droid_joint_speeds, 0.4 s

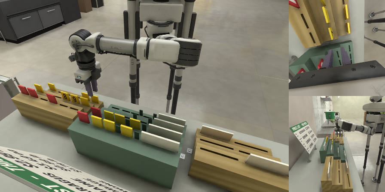R joints -18 105 81 119 73 90 6, 542 -284 166, 1 -1 -100, -95 31 -1, 25. Torso joints 648. Base. Camera 1110 -39 623, -77 -3 -64, -5 100 1

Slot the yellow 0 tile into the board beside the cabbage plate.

[0.30, -0.13, 0.29, 0.27, 0.28, -0.23, -0.51, 0.77, 0.001, 0.000, 0.000, 0.000]
